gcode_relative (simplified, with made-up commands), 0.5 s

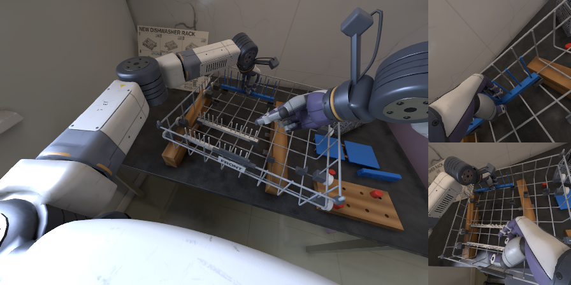R 415 -19 259, -14 81 -57, 84 -20 -50, 27, tips 16 18 125, 15 76 126, 7 43 74, -10 40 66, -21 39 60. L 738 31 124, -4 -2 -100, -96 28 4, 9, tips 13 -33 124, 21 -58 125, 4 -57 125, -13 -55 122, -28 -54 110. Base. Camera 122 21 510, 59 17 -79, 28 -96 0

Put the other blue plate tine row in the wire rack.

T1 G91 G1 X0.0 Y0.0 Z0.0 A0.0 B0.0 C0.0 S27.2
T2 G91 G1 X2.2 Y-3.1 Z-2.4 A0.1 B-0.5 C0.0 S0.0
T2 M100 (thumb) 1.8 0.1 -0.7
